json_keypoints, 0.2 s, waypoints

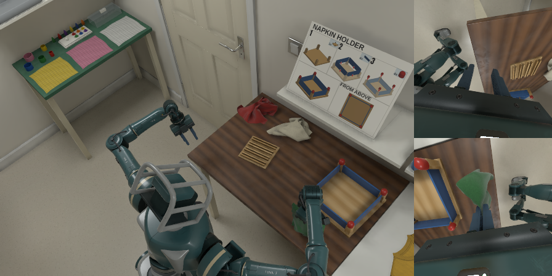R 434 -294 933, 0 1 -100, -100 -2 0, 3. L 400 386 903, 6 -42 -91, 93 -30 20, 40. Base. Camera -169 -654 2369, 33 53 -78, 73 -67 -14
{"right": {"points": [434.4, -295.4, 1053.2, 445.9, -293.8, 933.3, 423.1, -294.3, 933.2]}, "left": {"points": [392.3, 435.8, 1011.5, 427.5, 377.0, 908.6, 371.9, 394.9, 896.6]}, "base": [0.0, 0.0, 0.000]}

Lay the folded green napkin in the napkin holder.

{"right": {"points": [434.0, -303.7, 1053.6, 443.7, -303.3, 933.6, 423.7, -302.3, 933.7]}, "left": {"points": [392.4, 435.7, 1011.4, 427.6, 376.9, 908.5, 372.0, 395.1, 896.4]}, "base": [0.4, -0.1, 0.000]}
